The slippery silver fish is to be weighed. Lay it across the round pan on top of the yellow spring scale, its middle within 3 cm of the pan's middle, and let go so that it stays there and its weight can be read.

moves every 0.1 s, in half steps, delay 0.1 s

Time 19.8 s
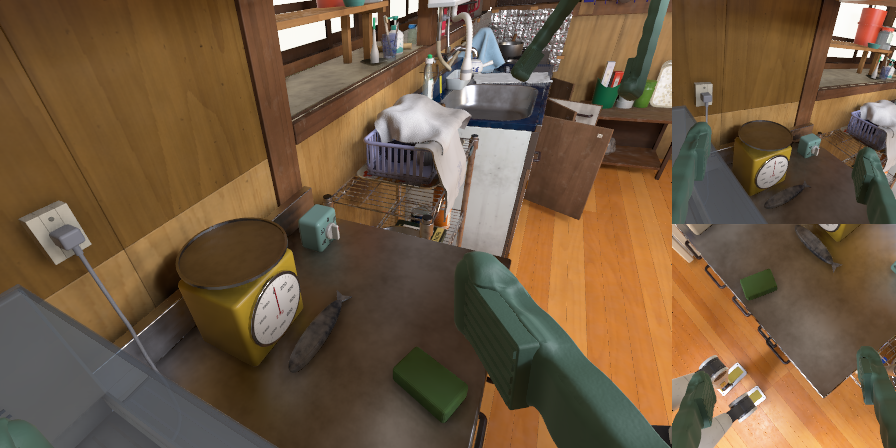C534 R570533365463591480451499587124e629473446 L493524267465514593593499535124e558570165

hold
R492508499e498500501
R479522496498498501493e497500500
R461536492497494502500e487512503
R448546492496492505489
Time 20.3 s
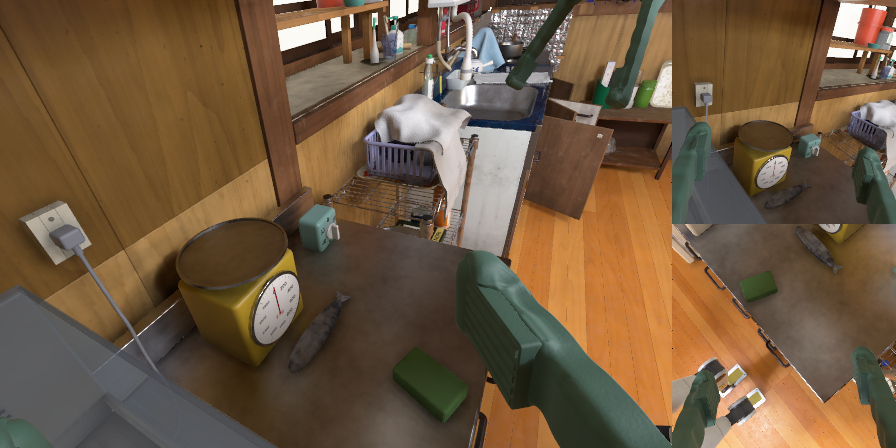C534 R567536365463590479450500587117e629473446 L493524267465514593593499536124e558570165

R439556489495490506500
R432564487493488508486
R427568488492488509500
R426568489490486510486
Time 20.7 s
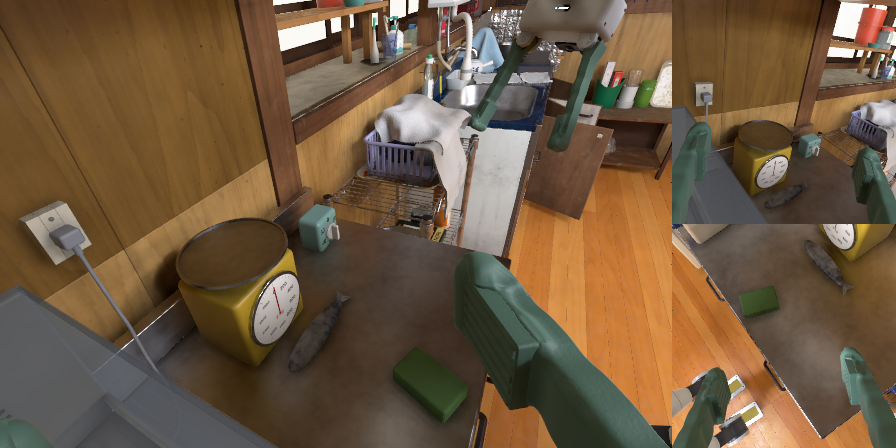C534 R553549362461588472443501582096e620483447 L493524267465514593593499536124e558570165

R425568487490486510500e471572505
R425568487491486512487
R426566486491486512500
R427566488490486510487
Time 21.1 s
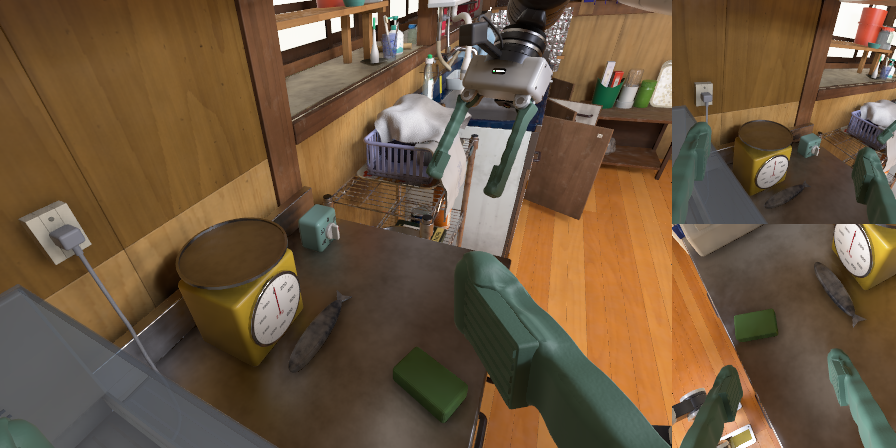C534 R537564359460583462434502575075e613499448 L493524267465514593593499536124e558570165

R427568488490486510500
R425568487491486512489
R426568486491486512500
R426568486492486509500e471554479
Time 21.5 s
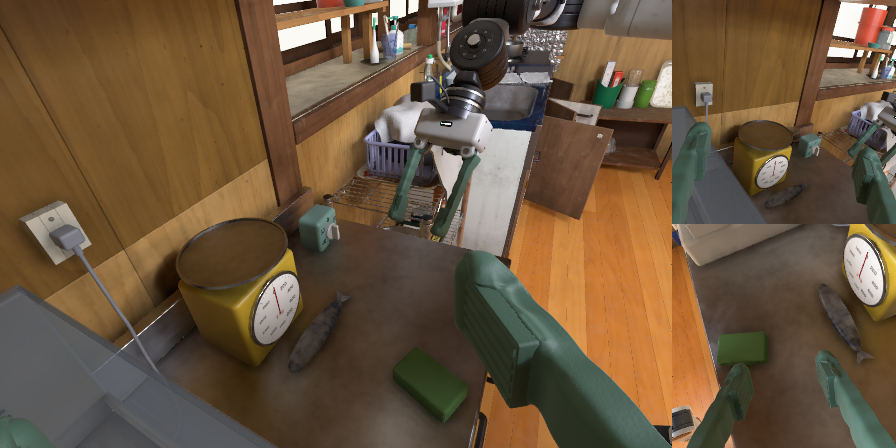C534 R521579356459578452426503567057e606514446 L493524267465514593593499536124e558570165

R426568486492486509500
R426568486491486512500
R429568486493488510500
R429568486492490509500
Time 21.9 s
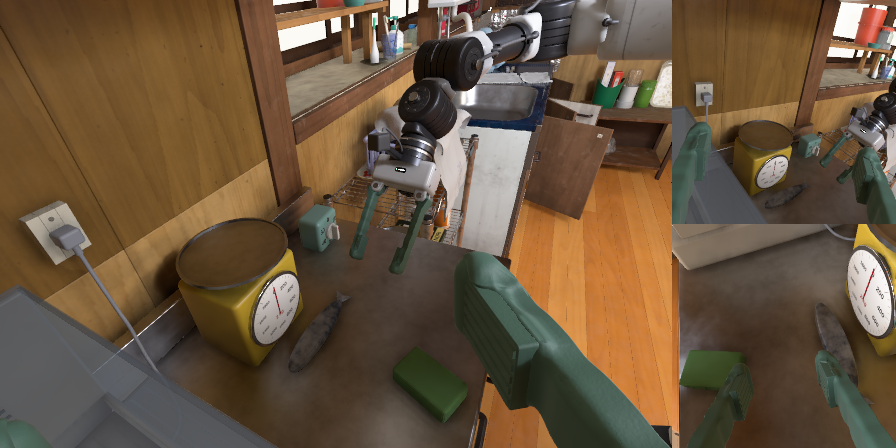C534 R505594353461572443419502558057e599526439 L493524267465514593593499536124e557570165

R428568485493490508500
R431572485495492506500
R438566485496494505500
R447556487498498504500
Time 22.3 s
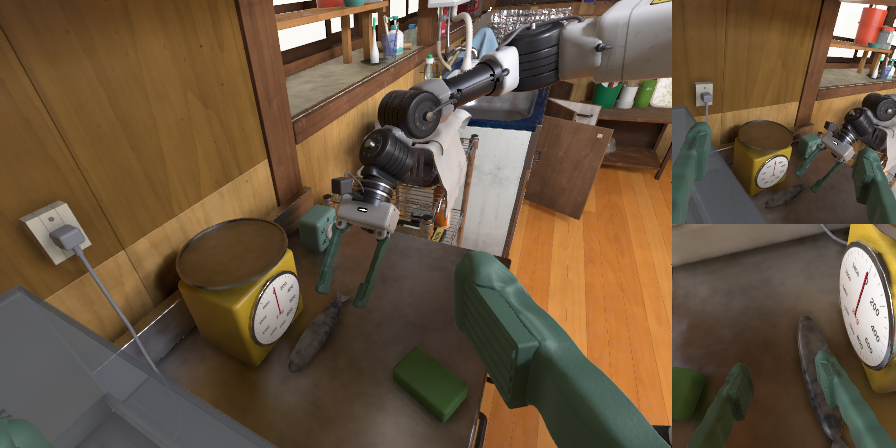C534 R490609350462568437415501552057e589535428 L493524267465514593593499536124e557570165

R460540490
R474532492
R484518495
hold
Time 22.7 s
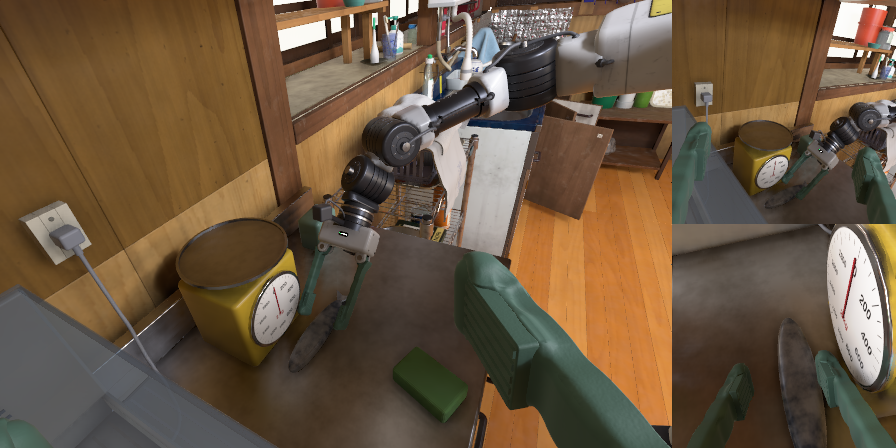C534 R482618348462567436414500551057e582540417 L493524267465514593593499536124e557570165

hold
hold
R500504500
R497508500
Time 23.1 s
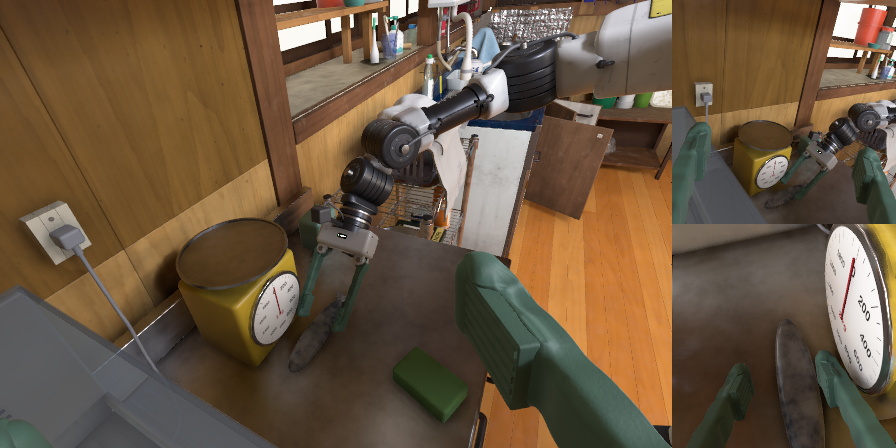C534 R482618348462567436414500552057e582541416 L493524267465514593593499535124e558570165

R494510499
R496510501
R497512500
R497512500
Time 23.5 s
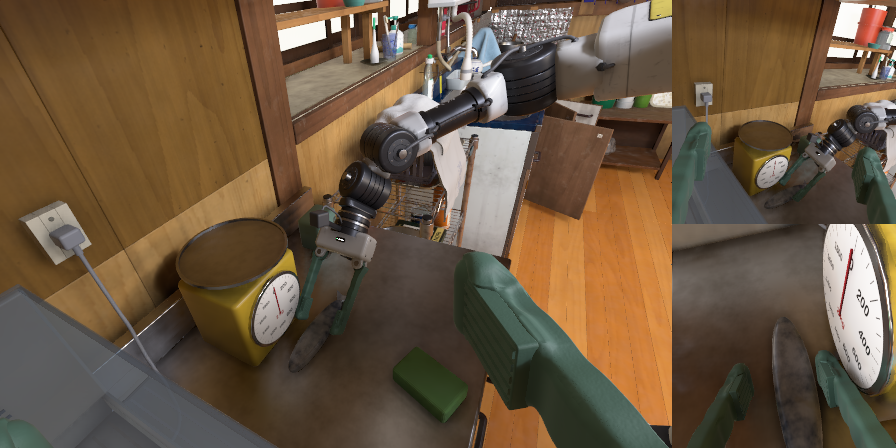C534 R481620348462567436414500552057e581542415 L493524267465514593593499535124e558570165

R494510499500502500500
R494510499
R496510501
R497510500
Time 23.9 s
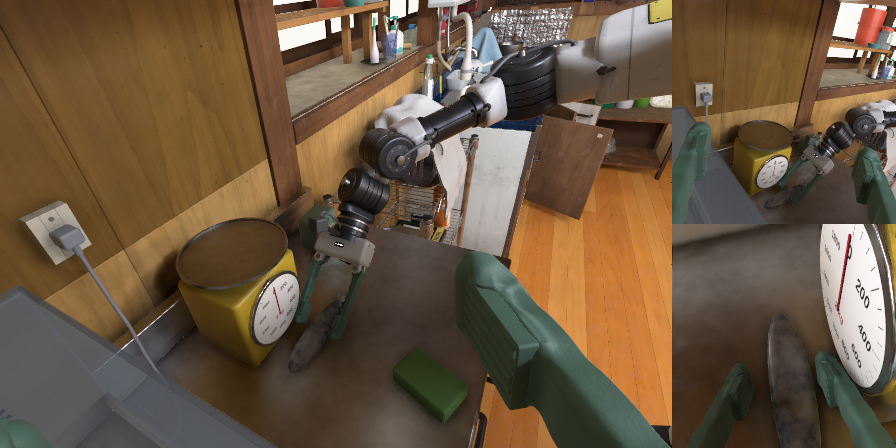C534 R480623348461567437415500552057e581543413 L493524267465514593593499535124e558570165

R499510498
R500510500
R500510500
R500512500
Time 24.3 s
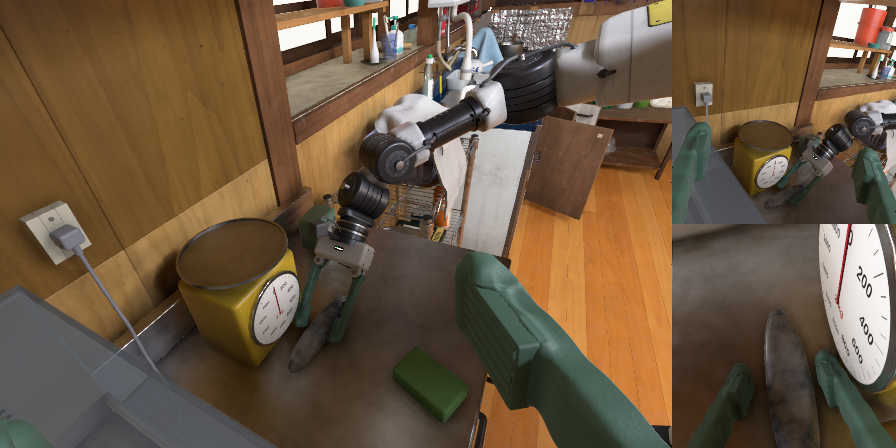C534 R480625348461567437415500552057e580544412 L493524267465514593593499535124e558570165

R500512500
R501516502
R500500500
hold
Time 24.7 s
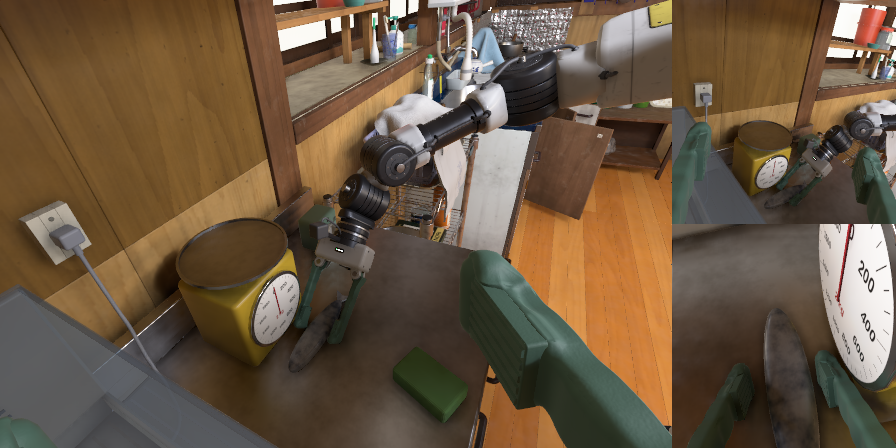C534 R480625348461566436415500552056e580545411 L493524267465514593593499535124e558570165

hold
hold
hold
hold
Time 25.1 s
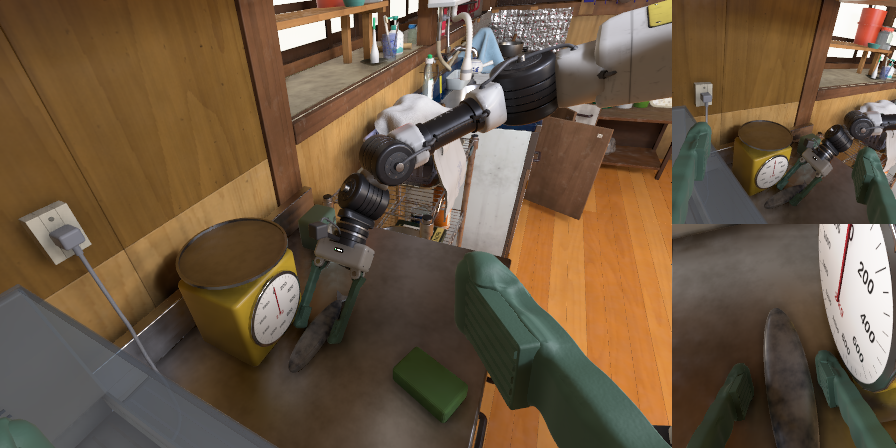C534 R480625348461567437415500552057e580545411 L493524267465514593593499535124e558570165

R500504500500500500494
R501506502500500500478
hold
hold
R502506499
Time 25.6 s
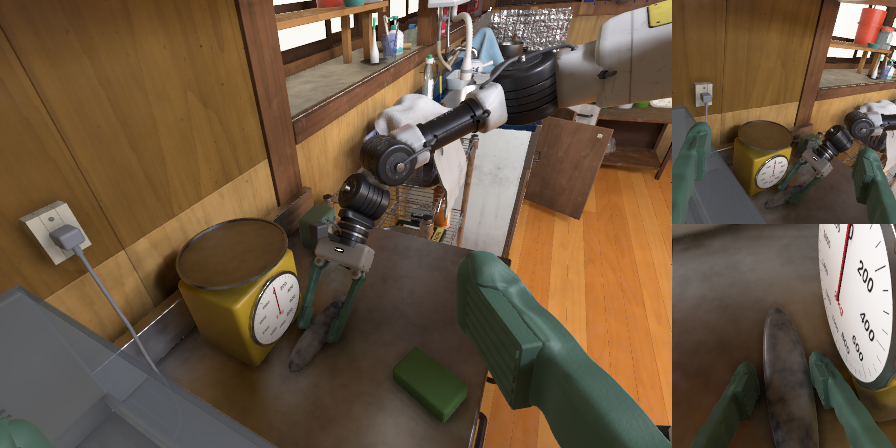C534 R480626348461567437415500552040e580545411 L493524267465514593593499535124e558570165

R502506499500500500493
R502502499
R502498499
R503488498
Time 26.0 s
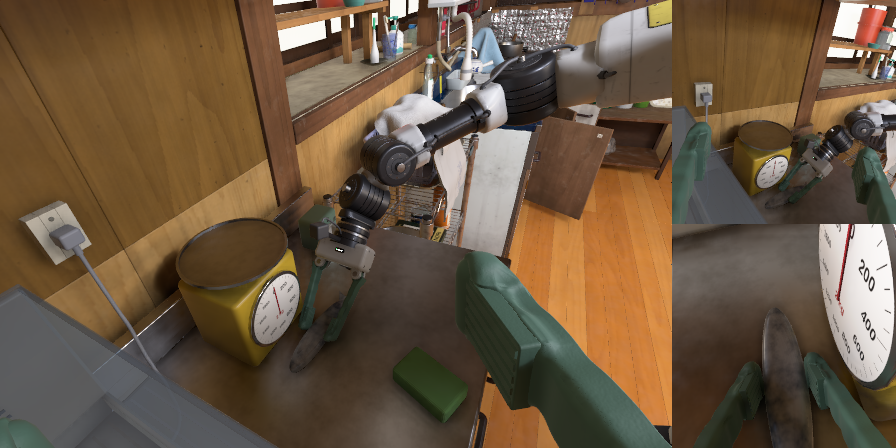C534 R480626348461567437415500553037e581545412 L493524267465514593593499535124e558570165

R508476494
R515460491
R523450487
R526452488
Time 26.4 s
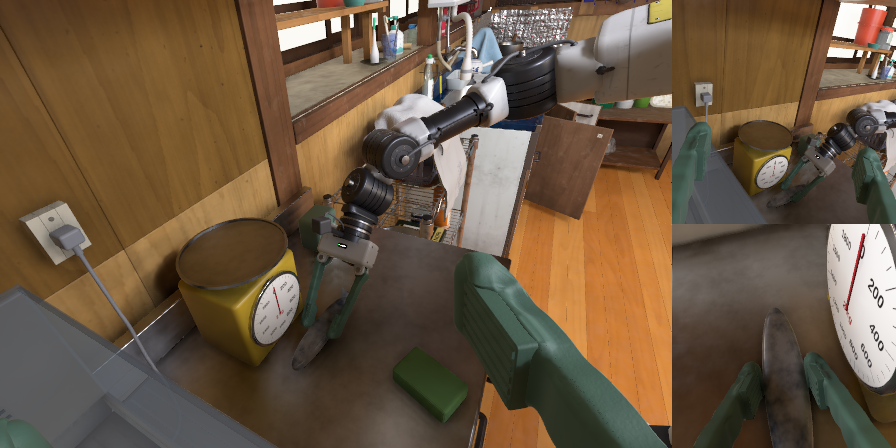C534 R482621347461567437415500553037e582543415 L493524267465514593594499535124e558570165

R523460487
R512476493
R503492498
hold
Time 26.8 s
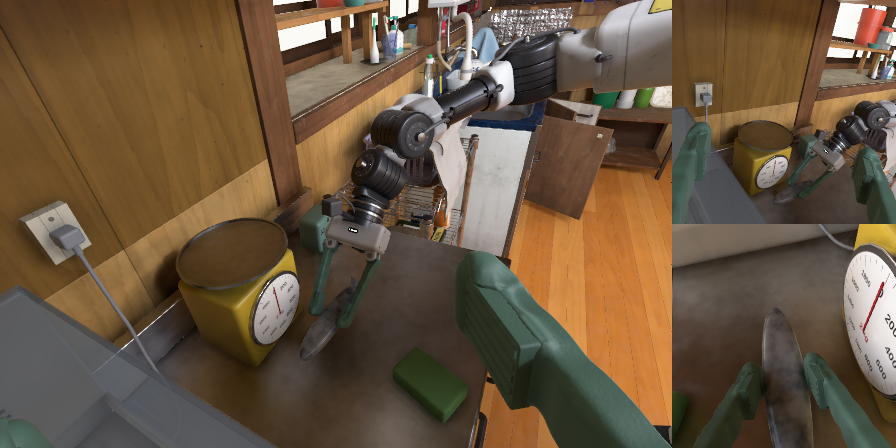C534 R487612344460567437415499553037e585539421 L493524267465514593594499535124e558570165

hold
R502482499
R503460498
R502440499
